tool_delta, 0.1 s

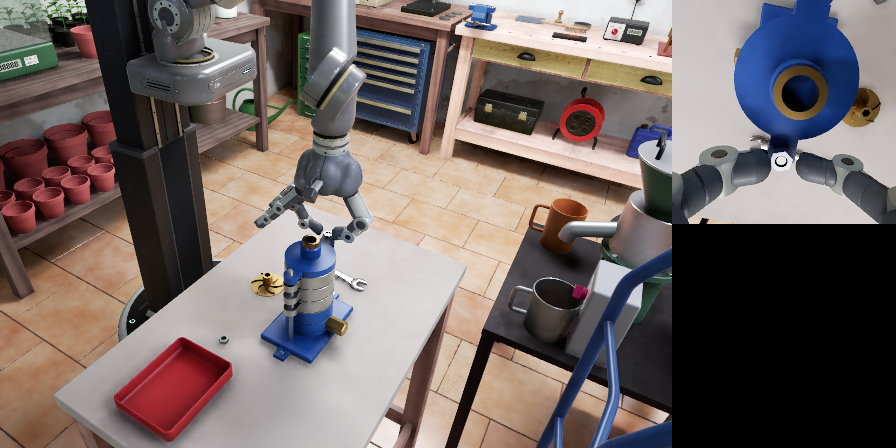R 9 530 715, 0 100 0, -93 0 38, 18, tips 0 -22 158, 30 121 160, 0 19 160, -30 124 158. Camera 713, 3 58 82, 100 -5 0

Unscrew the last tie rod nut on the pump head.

R500500500499501554499t500500500i500503497m500500500r500501499
